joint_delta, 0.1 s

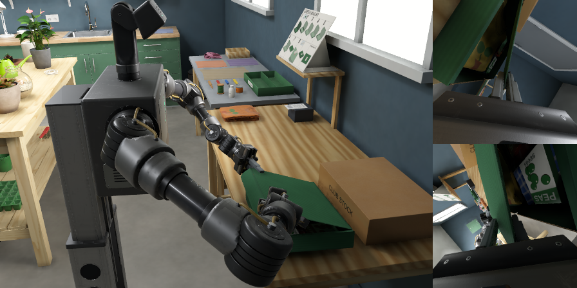R joints 68 48 -97 118 -17 1 -15, 444 -63 975, 10 87 -48, -27 -44 -86, 31. L joints 41 65 -90 111 14 19 -23, 453 202 946, 44 -89 -14, 31 0 95, 8. Torso joints 799. Base. Camera 222 -1112 1658, 5 91 -41, 100 -7 -2

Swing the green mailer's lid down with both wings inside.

R506496499495491498504498 L502500499505496492497499 B500500500
